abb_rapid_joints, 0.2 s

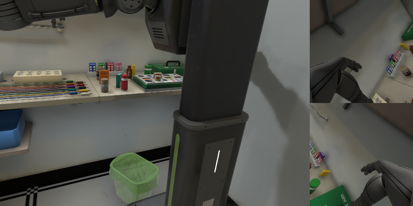R joints 46 52 -17 107 66 -73 5, 578 -277 1130, 31 14 -94, 85 40 34, 81, tips 13 -11 103, 20 89 104, 5 90 105, -9 34 56, -18 33 50. L joints 29 73 -9 103 88 -56 -10, 543 378 1105, 31 -15 -94, -85 40 -34, 81, tips 13 11 103, 20 -89 104, 5 -89 105, -9 -34 56, -18 -33 50. Torso joints 742. Base. Camera -524 409 1107, 83 -43 -35, -43 -90 7
T_ROB_R: MoveAbsJ [46.3,52.0,-16.8,106.5,65.6,-72.6,4.6], vmax, fine, tool0;
T_ROB_R: g_MoveTo 80.6;
T_ROB_R: Set_thumb [12.7,-10.6,103.2];
T_ROB_R: Set_index [19.9,88.9,104.3];
T_ROB_R: Set_middle [5.3,89.6,105.3];
T_ROB_R: Set_ring [-8.5,33.6,55.8];
T_ROB_R: Set_little [-17.8,32.9,49.9];
T_ROB_L: MoveAbsJ [28.5,73.0,-9.5,102.8,88.2,-56.0,-10.1], vmax, fine, tool0;
T_ROB_L: g_MoveTo 80.6;
T_ROB_L: Set_thumb [12.7,10.6,103.2];
T_ROB_L: Set_index [19.9,-88.9,104.3];
T_ROB_L: Set_middle [5.3,-89.5,105.3];
T_ROB_L: Set_ring [-8.5,-33.6,55.7];
T_ROB_L: Set_little [-18.2,-33.2,50.4];
Set_torso [741.7];
Set_base [0.0,0.0,0.0];

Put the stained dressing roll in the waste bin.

T_ROB_R: MoveAbsJ [46.3,52.0,-16.9,106.4,65.6,-72.5,4.5], vmax, fine, tool0;
T_ROB_R: g_MoveTo 70.4;
T_ROB_R: Set_thumb [12.7,-0.6,104.2];
T_ROB_R: Set_index [19.9,75.9,105.3];
T_ROB_R: Set_middle [5.3,79.6,105.3];
T_ROB_R: Set_ring [-8.7,33.9,56.1];
T_ROB_R: Set_little [-17.6,32.9,49.7];
T_ROB_L: MoveAbsJ [27.5,72.3,-10.5,106.6,87.0,-55.3,-10.0], vmax, fine, tool0;
T_ROB_L: g_MoveTo 71.9;
T_ROB_L: Set_thumb [12.6,0.6,104.2];
T_ROB_L: Set_index [19.9,-80.9,105.3];
T_ROB_L: Set_middle [5.3,-79.4,105.3];
T_ROB_L: Set_ring [-8.6,-33.8,55.8];
T_ROB_L: Set_little [-17.7,-32.5,50.7];
Set_base [0.0,-0.2,0.0];
